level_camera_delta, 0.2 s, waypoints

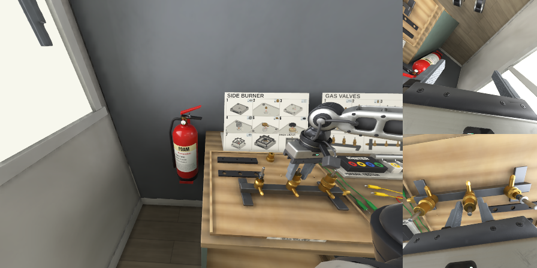R 307 356 322, 0 100 0, -100 0 -6, 35. L -287 -12 226, 0 100 0, -88 0 -48, 110. Base. Head -29 32. Camera 464, 0 52 85, 100 0 0

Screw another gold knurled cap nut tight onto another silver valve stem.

R500500500500500500481 L500500500 B500500500
